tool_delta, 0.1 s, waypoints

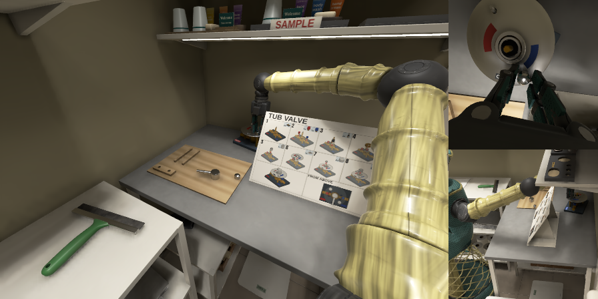R 177 372 824, 0 100 0, 81 0 -58, 28. Base. Head -30 31. Camera 496, 0 52 86, 100 0 0

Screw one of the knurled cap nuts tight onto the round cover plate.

R500500500499500452500 B500500499
